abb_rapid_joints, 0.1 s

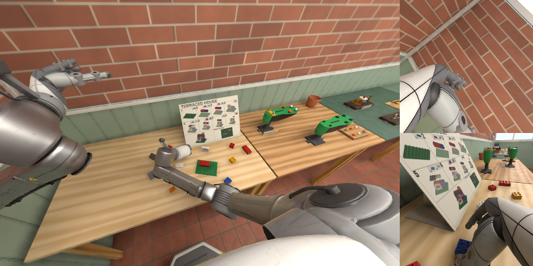R joints 27 -1 -37 73 -33 -97 142, 670 -119 51, 57 -1 -82, -1 -100 0, 36, tips 13 15 134, 16 87 136, 7 47 80, -11 43 71. L joints 52 48 -41 144 -4 -88 157, 590 116 599, 70 -71 2, -71 -70 -1, 104, tips 9 10 133, 25 -112 135, 6 -113 135, -11 -113 131. Torso joints 821. Camera 132 -28 723, 67 -26 -69, -36 -93 0
T_ROB_R: MoveAbsJ [26.8,-1.0,-37.1,72.6,-33.4,-96.9,141.7], vmax, fine, tool0;
T_ROB_R: g_MoveTo 36.1;
T_ROB_R: Set_thumb [12.7,14.6,133.9];
T_ROB_R: Set_index [16.0,86.6,135.7];
T_ROB_R: Set_middle [6.9,47.2,80.2];
T_ROB_R: Set_ring [-10.7,43.2,71.0];
T_ROB_L: MoveAbsJ [52.2,47.9,-41.4,143.8,-3.9,-88.5,156.6], vmax, fine, tool0;
T_ROB_L: g_MoveTo 103.7;
T_ROB_L: Set_thumb [8.8,9.9,133.1];
T_ROB_L: Set_index [24.9,-112.5,134.8];
T_ROB_L: Set_middle [6.5,-112.5,135.3];
T_ROB_L: Set_ring [-11.4,-113.2,131.3];
Set_torso [820.6];

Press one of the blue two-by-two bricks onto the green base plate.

T_ROB_R: MoveAbsJ [26.7,-1.1,-37.2,71.3,-33.4,-95.9,142.5], vmax, fine, tool0;
T_ROB_R: g_MoveTo 31.0;
T_ROB_R: Set_thumb [13.7,18.6,133.9];
T_ROB_R: Set_index [16.0,81.6,135.7];
T_ROB_R: Set_middle [6.9,47.2,80.3];
T_ROB_R: Set_ring [-10.7,43.6,70.2];
